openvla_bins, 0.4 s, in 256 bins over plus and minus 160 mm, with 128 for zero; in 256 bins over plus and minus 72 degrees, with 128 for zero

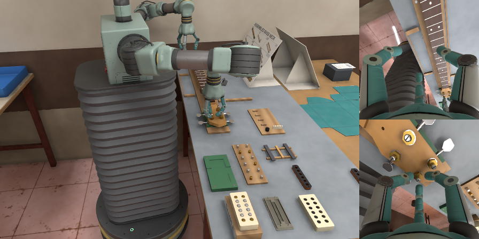R 145 -28 1211, 3 84 55, 35 50 -79, 28, tips 0 -22 146, 19 11 146, -18 11 146. L 44 -414 1591, 3 84 54, 96 -17 21, 81, tips 0 49 147, 42 -24 146, -42 -25 147. Base. Camera 709, -2 -84 -55

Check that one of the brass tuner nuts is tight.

126 130 132 128 141 136 50 128 128 128 128 128 128 128 128 128 128 128 128 128 128 128 146 128 128 128 128 128 128 128 128 128 128 128 128
